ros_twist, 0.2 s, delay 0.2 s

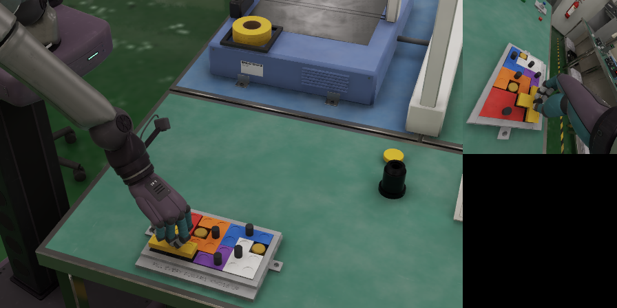R 518 -105 61, -3 -2 -100, 100 -1 -3, 7, tips 15 37 125, 22 59 124, 4 59 122, -10 40 66, -21 39 60. Base. Camera 1142 -744 980, -46 62 -63, 81 59 -2

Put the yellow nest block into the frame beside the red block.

twist: {linear: {x: -0.003, y: 0.002, z: -0.011}, angular: {x: 0.00, y: 0.00, z: 0.00}}
gripper: {position: 0.000}
thumb: {thumb_x: 0.000, thumb_y: 0.000, thumb_z: 0.000}
index: {index_x: 0.000, index_y: 0.000, index_z: 0.000}
middle: {middle_x: 0.000, middle_y: 0.000, middle_z: 0.000}
ring: {ring_x: 0.000, ring_y: 0.000, ring_z: 0.000}
little: {little_x: 0.000, little_y: 0.000, little_z: 0.000}
cmd_vel: {linear: {x: 0.000, y: 0.000}, angular: {z: 0.00}}
